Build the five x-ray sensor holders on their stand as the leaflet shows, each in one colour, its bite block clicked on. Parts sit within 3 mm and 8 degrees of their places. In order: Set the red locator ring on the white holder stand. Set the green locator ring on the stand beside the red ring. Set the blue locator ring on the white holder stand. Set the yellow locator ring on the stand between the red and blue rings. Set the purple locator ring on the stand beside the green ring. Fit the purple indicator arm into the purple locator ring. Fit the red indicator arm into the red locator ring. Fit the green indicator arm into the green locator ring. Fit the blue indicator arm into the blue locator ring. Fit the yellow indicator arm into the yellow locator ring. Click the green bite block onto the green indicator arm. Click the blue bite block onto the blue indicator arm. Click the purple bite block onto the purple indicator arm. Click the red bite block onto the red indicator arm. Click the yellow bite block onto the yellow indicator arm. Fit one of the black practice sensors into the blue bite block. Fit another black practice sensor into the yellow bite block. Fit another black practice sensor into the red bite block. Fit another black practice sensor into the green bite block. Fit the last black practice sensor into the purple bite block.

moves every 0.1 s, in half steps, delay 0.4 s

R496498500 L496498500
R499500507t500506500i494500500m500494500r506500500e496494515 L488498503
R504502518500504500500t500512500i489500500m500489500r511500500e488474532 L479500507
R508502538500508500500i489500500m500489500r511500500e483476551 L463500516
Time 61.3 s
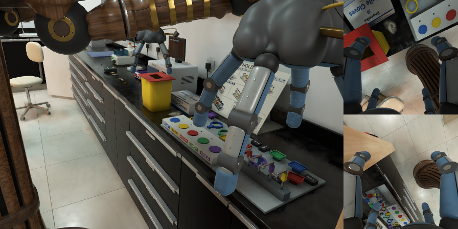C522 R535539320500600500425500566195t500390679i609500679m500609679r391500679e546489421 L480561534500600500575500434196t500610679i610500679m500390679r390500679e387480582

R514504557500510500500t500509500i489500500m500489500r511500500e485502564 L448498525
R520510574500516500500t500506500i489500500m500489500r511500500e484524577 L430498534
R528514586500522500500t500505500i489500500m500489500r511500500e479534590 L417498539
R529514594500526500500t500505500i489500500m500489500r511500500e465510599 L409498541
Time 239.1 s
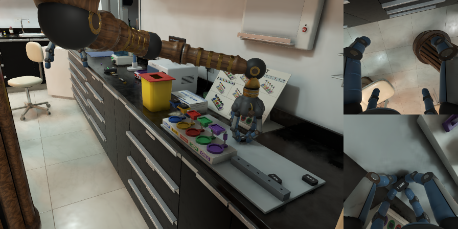C522 R581619478500600500445500583034t500475679i529500679m500528679r471500680e480533496 L380561544500600500590500456196t500610679i610500679m500390679r390500679e277479534

Rt500501499i498499499m500498499r503500499
Rt500505497i492499497m500493496r508500497
Rt500509495i487500494m500488493r514500494
Rt500511494i485500493m500485492r516500492
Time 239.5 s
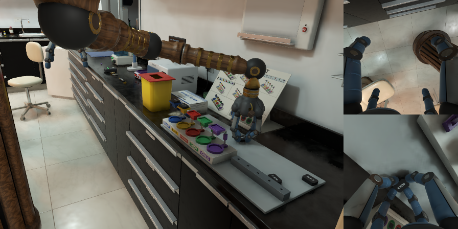C522 R581619478500600500445500583026t500479680i530501679m500525680r471500679e480533496 L380561544500600500590500456196t500610679i610500679m500390679r390500679e277479534

Rm500486493
hold
hold
R498486496
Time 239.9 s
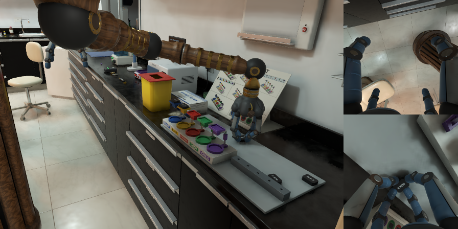C522 R581620478500600500445500583024t500480678i528500678m500523678r473500679e479533496 L380561544500600500590500456196t500610679i610500679m500390679r390500679e277479534

R494472496500506500500
R476458495500520500500r514499494
R456450494503536501500
R437442491503558501500
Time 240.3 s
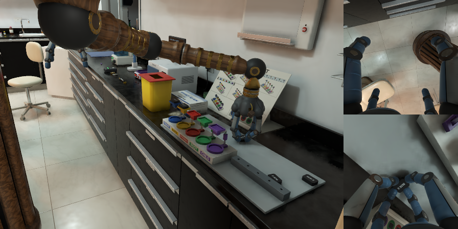C522 R581618478500600500445500583024t500480678i528500678m500523679r473501678e479533496 L380561544500600500590500456196t500610679i610500679m500390679r390500679e277479534

R425438490501574502500
R423440489501582502500e436458518
R424444488502586504500e434462514
R427444489502588504500e439458510
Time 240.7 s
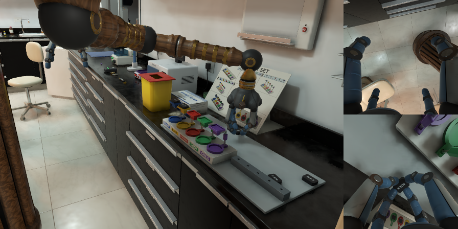C522 R570606477500600502478499597024t500480678i528500678m500523679r473500679e471525500 L380561544500600500590500456196t500610679i610500679m500390679r390500679e277479534

R429444488502586504500e432456509
R424446488501584502500
R423446489501578502500
R432454491501560502500
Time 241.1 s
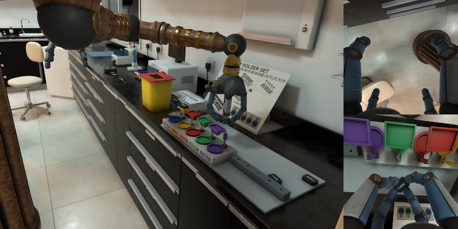C522 R555595475501600503534497594024t500480678i528500678m500523679r473500679e455515503 L380561544500600500590500456196t500610679i610500679m500390679r390500679e277478534

R446466491501540502500
R464482492499524503500m499486493r514498493
R480492494499512503500
hold
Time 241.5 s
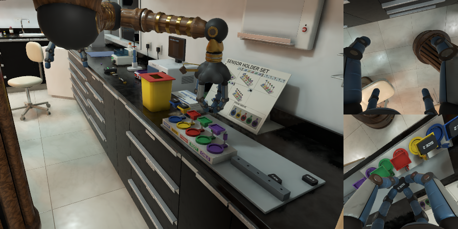C522 R537583473503600504582495558024t500480678i528500678m500523679r473500679e438506503 L380561544500600500590500456196t500610679i610500679m500390679r390500679e277479534

hold
hold
hold
R491504500
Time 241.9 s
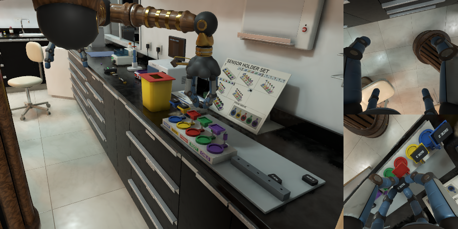C522 R532581473503600503586496550024t500480678i528501678m500523678r473500679e433504503 L380561544500600500590500456196t500610679i610500679m500390679r390500679e277479534

R483510501
R475520502
R473526503
R483528501
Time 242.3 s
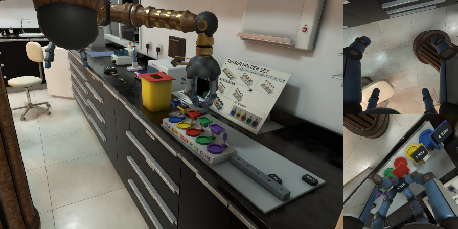C522 R532582473502600503586496551024t500480678i528501678m500523678r473500679e432504503 L380561544500600500590500456196t500610679i610500679m500390679r390500679e277479534

R493526499
R499518498501500502500
R499510498e500514500
R500504500497500499500
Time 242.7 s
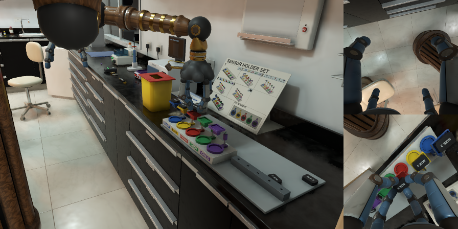C522 R527587474503600503586496551024t500480678i528501678m500523678r473500679e426507502 L380561544500600500590500456196t500610679i610500679m500390679r390500679e277479534

R498502501497500497500t500507497i490500496m500489495r511499495
Rt500502499i496500499m500496499r504500499
R499498498t500499500i501500500m500501500r499500500
Rt500499500i501500500m500501500r499500500
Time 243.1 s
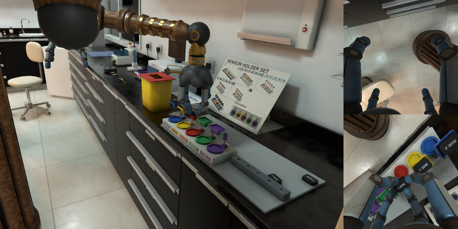C522 R526590475502600502586497551024t500480678i528501678m500523678r473500679e426510502 L380561544500600500590500456196t500610679i610500679m500390679r390500679e277479534

Rt500498499i502500499m500502499r498500499
Rt500498499i502500499m500502499r498500499
Rt500493500i506500500m500506500r495500500
Rt500492500
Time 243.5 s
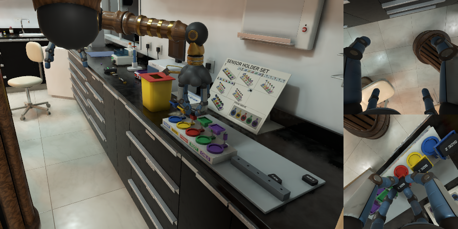C522 R526590475503600502586496551027t500478679i530501679m500525679r471500679e425510502 L380561544500600500590500456196t500610679i610500679m500390679r390500679e277479534

Rt500494501i503500501r498500501
R501498497t500496500m500503500
R501488497t500492500i505499500m500507500r495500500
R502476495t500487500i511499500m500512500r489500499
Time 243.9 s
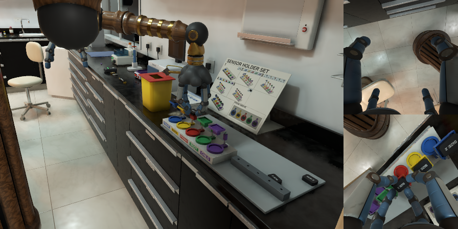C522 R526590475503600502586496551037t500472678i534501678m500529679r467500679e424510502 L380561544500600500590500456196t500610679i610500679m500390679r390500679e277479534

R511470486500502500500t500488500m500513500
R526472475500504500500i506500500m500509500r492500500
R547478457500508500500
R565486440501512502500
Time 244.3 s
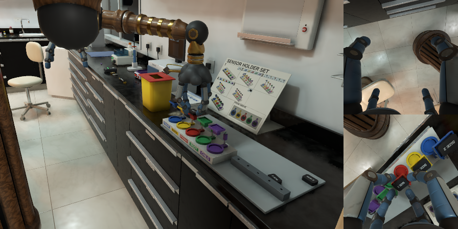C522 R526587475503600502586496551053t500463678i539500679m500536679r463500679e425508502 L380561544500600500590500456196t500610679i610500679m500390679r390500679e277479534

R576494431499514503500
R579500427498516501500
R579504427500520500500
R577506426500522500500e608518491
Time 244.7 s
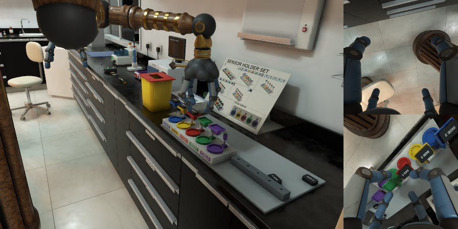C522 R537582464503600501590497544069t500456678i545500679m500544679r455500679e438505503 L380561544500600500590500456196t500610679i610500679m500390679r390500679e277479534

R577508426500522500500
R577512426500522500500
R579516427500522500500
R579518427499522498500
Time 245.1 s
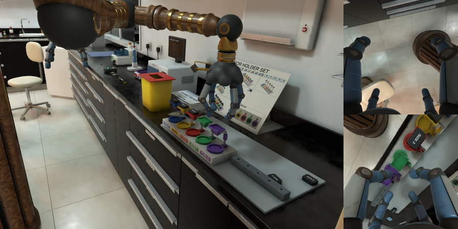C522 R555583449501600500595499530069t500456678i545500679m500545679r455500679e463506503 L380561544500600500590500456196t500610679i610500679m500390679r390500679e277479534

R577520428499522498500
R574524430500522500500
R572532431500520500500
R570538431499518498500
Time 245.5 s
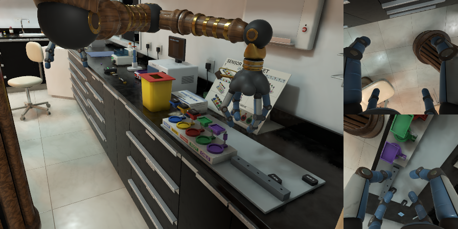C522 R570586435501600500599499516069t500456678i545500679m500545679r455500679e487508496 L380561544500600500590500456196t500610679i610500679m500390679r390500679e277479534

R564546438499516498500e569534454
R558552448501514497500e557538457
R540554462501512497500e543538463
R524550476501508497500
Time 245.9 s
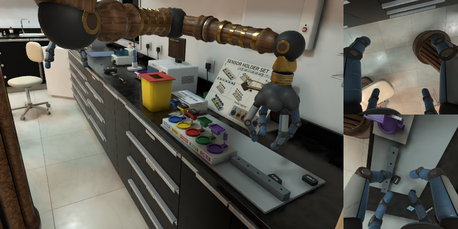C522 R588595418499600500600501498069t500456678i545500679m500545679r455500679e508512485 L380561543500600500590500456196t500610679i610500679m500390679r390500679e277479534

R510540489499504498500
R502524495499502498500
R498510501
hold
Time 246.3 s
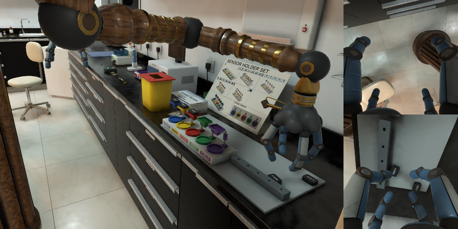C522 R597607410499600500600501490069t500456678i545500679m500545679r455500679e518520477 L380561543500600500590500456196t500610679i610500679m500390679r390500679e277479534

hold
hold
hold
hold
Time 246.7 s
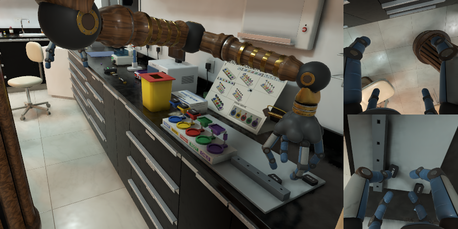C522 R597609410500600500599500490069t500456678i545500679m500545679r455500679e519522476 L380561544500600500590500456196t500610679i610500679m500390679r390500679e277479534

R497498499
hold
R497498499
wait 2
R494504505
R488512512
R484524518
R483532521
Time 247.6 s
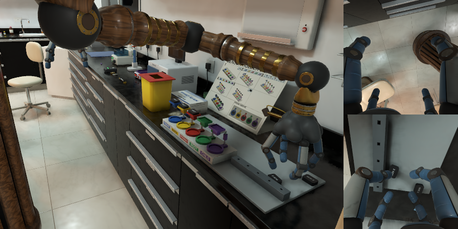C522 R597609411500600500599500490069t500456678i545500679m500545679r455500679e518522476 L380561543500600500590500456196t500610679i610500679m500390679r390500679e277479534

R487532515
R493528503
R499520498
R501510497t500502500i497500500m500497500r503500500
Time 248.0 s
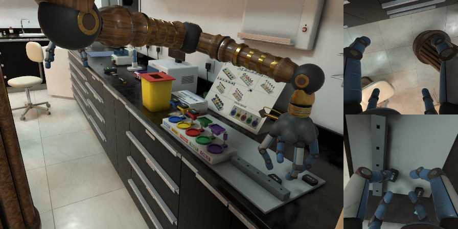C522 R594614415500600500599500490069t500456678i545500679m500545679r455500679e515524479 L380561544500600500590500456196t500610679i610500679m500390679r390500679e277479534

R499504498t500504500i495500500m500495500r505500500
R497502499
Rt500499500i495500500m500495500r499500500
Ri495500500m500495500r499500500
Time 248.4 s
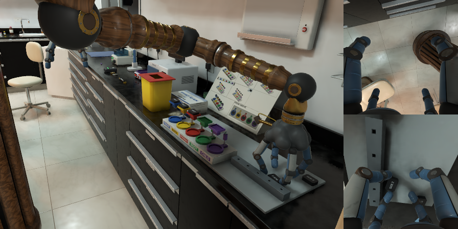C522 R593619415500600500599500490069t500456678i544500679m500544679r455500679e514526479 L380561543500600500590500456196t500610679i610500679m500390679r390500679e277479534

Ri495500500m500495500
R500500500i495500500m500495500
R504500500i495500500m500495500
R508498503i495500500m500495500
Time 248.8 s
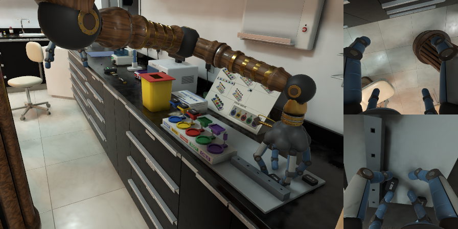C522 R593619415500600500599500490062t500458679i539500679m500539679r457501679e514527479 L380561543500600500590500456196t500610679i610500679m500390679r390500679e277479534

R515498509i495500500m500495500
R523498512i495500500m500495500
R525498513i495500500m500495500
R523498512i495500500m500495500
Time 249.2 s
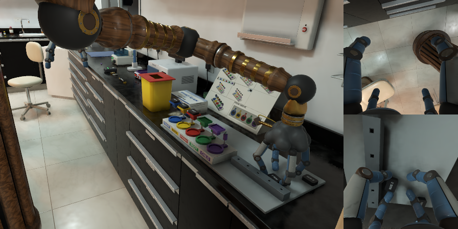C522 R594619416500600500599500490058t500456679i533500679m500533679r456501679e515527479 L380561544500600500590500456196t500610679i610500679m500390679r390500679e277479534

R517498510i495500500m500495500
R511498506t500501500i507500499m500507499r503499499
R505496502t500504499i504500498m500503498r508499498
Rt500504500i510500500m500510500r505500500
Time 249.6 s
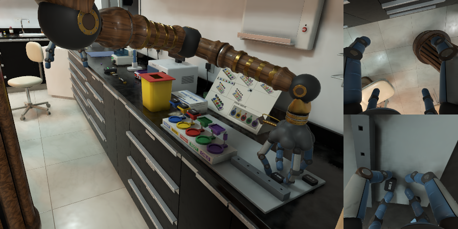C522 R599619419500600500599500490051t500456679i527500679m500527679r456501679e517526477 L380561544500600500590500456196t500610679i610500679m500390679r390500679e277479534

Rt500504501r504500501
R497496499t500503501r503500501
R499490498t500504500
R499484498i497500499m500497499r504500498
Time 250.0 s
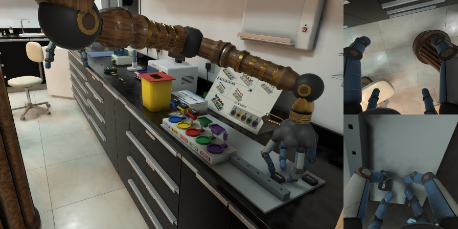C522 R601619420500600500599500490051t500459678i531500678m500530678r462500678e517526477 L380561543500600500590500456196t500610679i610500679m500390679r390500679e277479534

R497478499t500505498i492500497m500492497r508500497
R497476499t500501500i501500500m500501500r499500500
R499484498m500503501r498500501
R499494498
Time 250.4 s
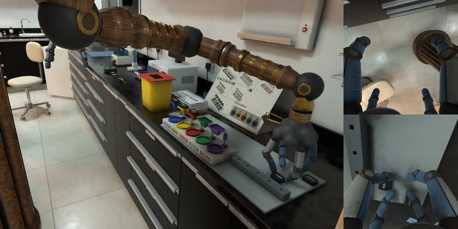C522 R601618420500600500599500490053t500463679i535500679m500535679r464500679e517525477 L380561543500600500590500456196t500610679i610500679m500390679r390500679e277479534

hold
hold
R499488498500498500500t500501500i499500500m500499500r501500500
R498478496500492500500t500504499i494500498m500494498r506500498e498502501
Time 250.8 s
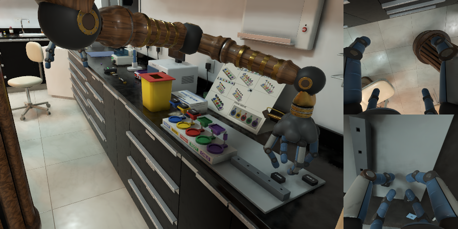C522 R601614420500600500599500490050t500464679i534500678m500534678r465500678e517523477 L380561543500600500590500456196t500610679i610500679m500390679r390500679e277479534

R500474491500482500500t500501500i500501500m500499500r501500500
R501476487500474500500t500503499i496500499m500495499r504500499
R503480481500470500500t500500501i501500501m500501501r499500501
R505486476500470500500t500501500i498500500m500498500r502500500
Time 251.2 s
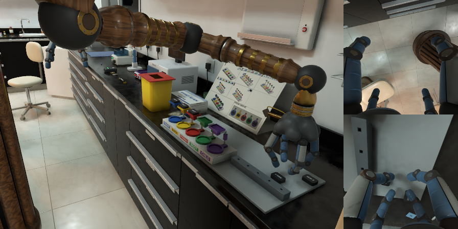C522 R601611420500600500600500494047t500466678i533500678m500533678r467500678e517523477 L380561544500600500590500456196t500610679i610500679m500390679r390500679e277478534

R505490472500470500500t500504499i494500498m500494498r506500498
R505494472500472500500t500500501i501500501m500502501r499500501
R503496477500480500500t500499501i502500501m500503501
R502496484500490500500
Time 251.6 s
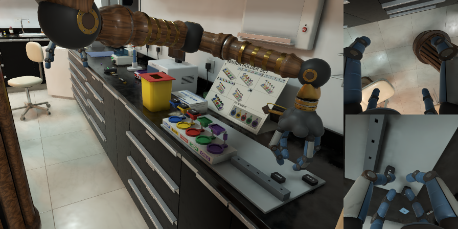C522 R602608416500600500599500514045t500467679i533500678m500532678r468500678e519522476 L380561544500600500590500456196t500610679i610500679m500390679r390500679e277478534

R500498491500496500500t500499500
R498498496
hold
hold
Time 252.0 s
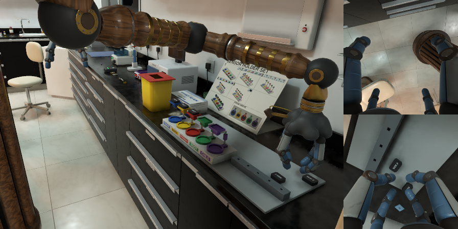C522 R603607411500600500595500530046t500467679i533500679m500533679r468500679e521522474 L380561543500600500590500456196t500610679i610500679m500390679r390500679e277478534

R491494500500504500500
R485492500500510500500
R477502503500520500500
R471516504500530500500
R469524505500536500500
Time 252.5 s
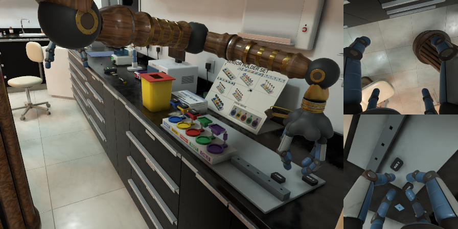C522 R602606411500600500596500529047t500467679i533500679m500533679r467500679e521522474 L380561543500600500590500456196t500610679i610500679m500390679r390500679e277478534

R471524504500536500500
R472524501500532500500
R473522503500524500500
R483522501500514500500
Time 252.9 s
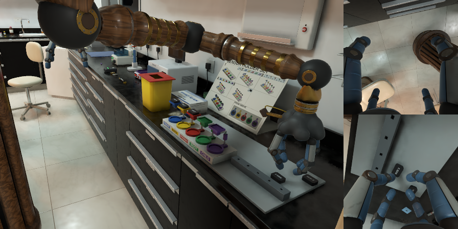C522 R596610413500600500600500505047t500467679i533500679m500533679r467500679e517522477 L380561544500600500590500456196t500610679i610500679m500390679r390500679e277478534

R493522499
R499520498
R501518497
R499512498
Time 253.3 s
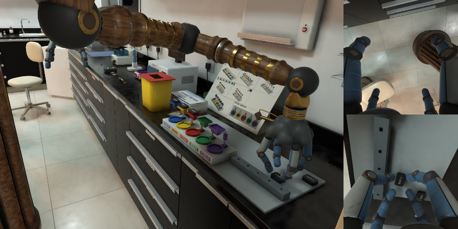C522 R592615413500600500599500489047t500467679i533500679m500533679r467500679e514524479 L380561544500600500590500456196t500610679i610500679m500390679r390500679e277478534

R500506500
R503502503
R509500505
R517498508
